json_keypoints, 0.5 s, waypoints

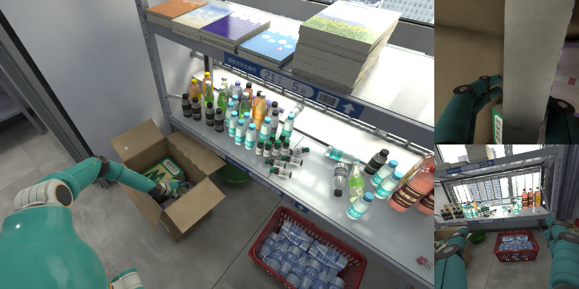R 331 -387 768, 91 41 -7, 40 -91 -8, 126, tips 0 -75 146, 12 74 147, -12 74 147. L 530 457 311, 65 15 -75, -73 -14 -66, 35, tips 0 36 146, 12 -16 147, -12 -16 147. Base. Camera 352 -263 1477, 33 58 -74, 86 -51 -2
{"right": {"points": [221.7, -435.8, 775.9, 301.3, -320.1, 773.8, 360.3, -453.2, 761.5], "thumb": [0.0, -74.9, 145.6], "index": [11.5, 73.7, 146.7], "middle": [-11.5, 73.7, 146.7]}, "left": {"points": [452.6, 439.7, 401.1, 510.3, 453.3, 293.2, 550.6, 461.1, 329.7], "thumb": [0.0, 35.9, 145.9], "index": [11.5, -16.4, 146.7], "middle": [-11.5, -15.7, 146.9]}, "base": [0.0, 0.0, 0.000]}

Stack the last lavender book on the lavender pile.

{"right": {"points": [221.6, -435.9, 775.9, 301.3, -320.2, 773.7, 360.3, -453.3, 761.4]}, "left": {"points": [452.9, 440.3, 402.9, 517.6, 455.4, 301.3, 544.3, 460.6, 325.6], "thumb": [0.0, 36.4, 146.0], "index": [11.5, -7.1, 146.7], "middle": [-11.5, -5.0, 146.8]}, "base": [-0.1, 0.0, 0.000]}
